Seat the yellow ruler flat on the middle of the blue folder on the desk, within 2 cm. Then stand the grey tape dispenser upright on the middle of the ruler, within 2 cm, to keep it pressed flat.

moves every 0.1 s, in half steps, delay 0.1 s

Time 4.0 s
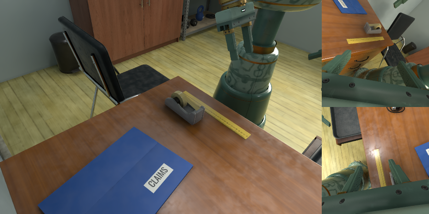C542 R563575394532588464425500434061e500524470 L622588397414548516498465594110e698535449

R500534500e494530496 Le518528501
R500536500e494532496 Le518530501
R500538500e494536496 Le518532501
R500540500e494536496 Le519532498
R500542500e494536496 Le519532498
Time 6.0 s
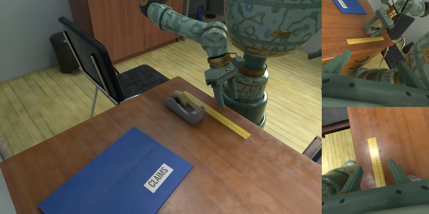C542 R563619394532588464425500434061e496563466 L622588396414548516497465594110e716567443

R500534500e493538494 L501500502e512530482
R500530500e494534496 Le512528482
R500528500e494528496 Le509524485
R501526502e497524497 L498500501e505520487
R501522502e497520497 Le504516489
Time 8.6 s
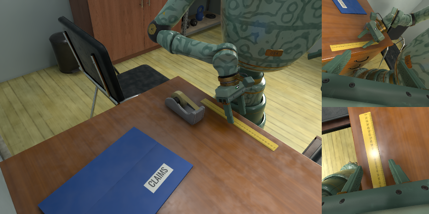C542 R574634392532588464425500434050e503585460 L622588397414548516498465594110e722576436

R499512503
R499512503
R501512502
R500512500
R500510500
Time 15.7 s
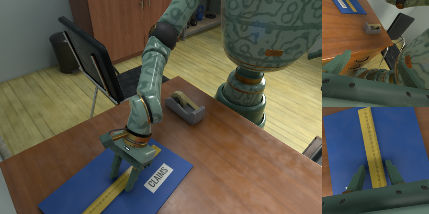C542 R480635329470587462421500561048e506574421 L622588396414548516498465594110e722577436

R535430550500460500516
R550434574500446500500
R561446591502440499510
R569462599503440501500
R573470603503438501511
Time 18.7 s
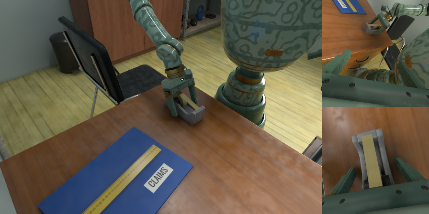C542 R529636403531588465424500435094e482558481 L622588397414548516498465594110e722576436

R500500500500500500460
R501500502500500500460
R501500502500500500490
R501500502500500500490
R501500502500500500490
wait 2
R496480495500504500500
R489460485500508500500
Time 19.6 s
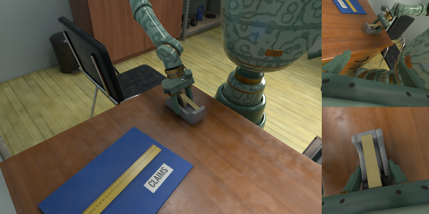C542 R529636403531588465424500435058e482557481 L622588396414548516498465594110e722577436

R475444458497520499500
R461440436497532499500
R448446416498542501500
R440460406500546500500e508534459
R435470402497550499500e516546452
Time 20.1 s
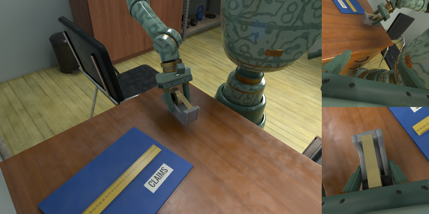C542 R521624391522589459412500453058e479555476 L622588397414548516498465594110e722576436

R435476402497552499500e519548444
R435480400498552501500
R435484400498552501500
R433488401498552501500
R434492402497554499500
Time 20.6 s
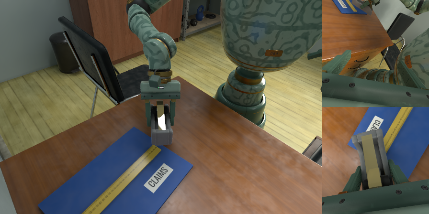C542 R504620365501589454400500497058e485567460 L622588396414548516498465594110e722577435

R434498402498554501500
R435504406498552501500
R439510409498548501500
R445518419498544501500
R457528436498536501500
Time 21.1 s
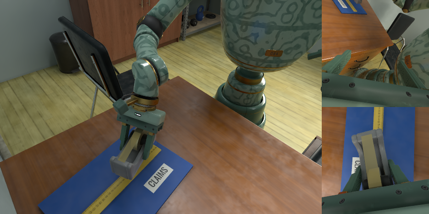C542 R487621339480589458410500543058e497575435 L622588396414548516498465594110e722577435

R469534454499526503500
R483532477501514502500
R493524490498506501500
R497512499498502501500
hold
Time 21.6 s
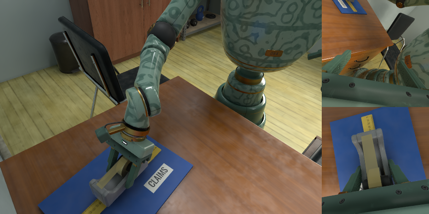C542 R479630328472588463421500561058e505573420 L622588396414548516498465594110e722577435

hold
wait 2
R501496502
R501500502
R501506502
R503508501
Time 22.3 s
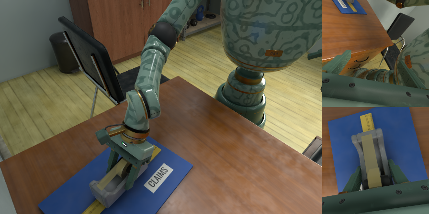C542 R479631328471588463421500561058e506573420 L622588396414548516498465594110e722577435

R501506502
R501506502
R501508502
R501494502
hold
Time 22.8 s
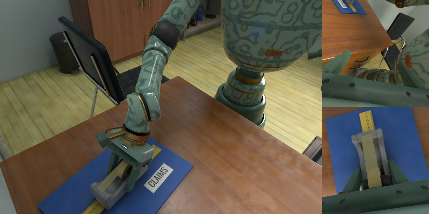C542 R480633328471589464421500561058e507573419 L622588397414548516498465594110e722577435

hold
hold
hold
hold
R500498500500500500522
hold
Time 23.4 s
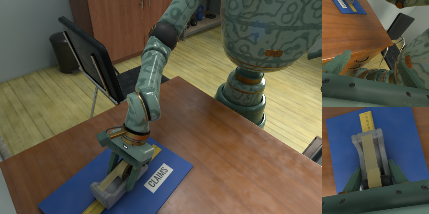C542 R480633328471588463421500561058e506574419 L622588396414548516498465594110e722577435

hold
hold
hold
hold
R506482508
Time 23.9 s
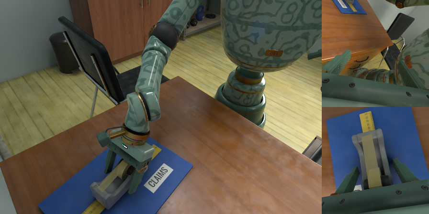C542 R479633328471588463421500561080e506574419 L622588396414548516498465594110e722577435

R512462517
R519434529
R529412537
R534396544
R535394546
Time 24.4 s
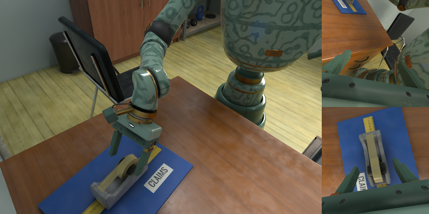C542 R485618334471588462421500561080e503575426 L622588396414548516498465594110e722577435

R528408540e483494516
R522430530
R512460517
hold
hold
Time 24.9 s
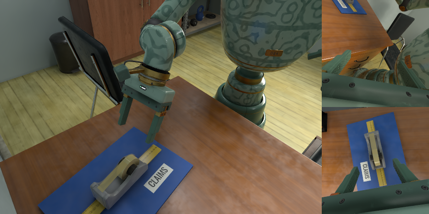C542 R490600342471588463421500561080e499575431 L622588397414548516498465594110e722577435

hold
hold
hold
hold
hold
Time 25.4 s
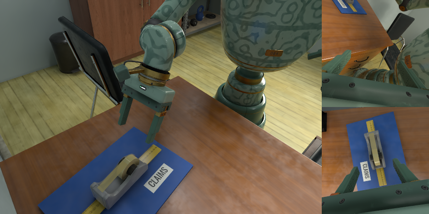C542 R490600342471588463421500561080e499575430 L622588396414548516498465594110e722577435

hold
hold
hold
hold
hold
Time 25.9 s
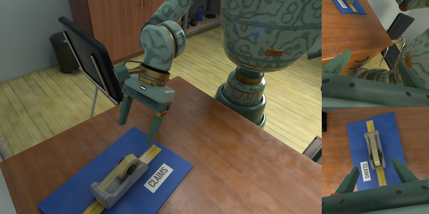C542 R490600342471588463421500561080e499575430 L622588396414548516498465594110e722577435

done
